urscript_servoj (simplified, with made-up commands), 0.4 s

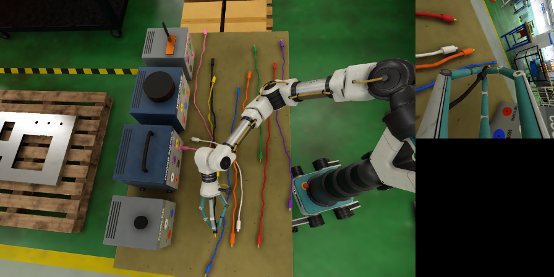R joints 39 32 -44 93 86 -57 14, 638 20 76, 19 82 -53, 90 7 42, 13, tips 0 -15 198, 8 5 197, -13 7 199. Torso joints 409. Base. Camera 541 16 1089, 2 -34 -94, -96 27 -12
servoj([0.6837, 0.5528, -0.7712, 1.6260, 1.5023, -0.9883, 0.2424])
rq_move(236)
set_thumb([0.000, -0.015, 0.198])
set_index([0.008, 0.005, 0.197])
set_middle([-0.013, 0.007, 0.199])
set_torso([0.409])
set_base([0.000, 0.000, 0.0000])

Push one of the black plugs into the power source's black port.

servoj([0.6625, 0.5716, -0.7662, 1.6594, 1.4709, -0.9586, 0.2888])
rq_move(255)
set_thumb([0.000, -0.002, 0.193])
set_index([-0.004, -0.001, 0.192])
set_middle([0.004, -0.006, 0.191])
set_base([0.000, 0.000, 0.0001])
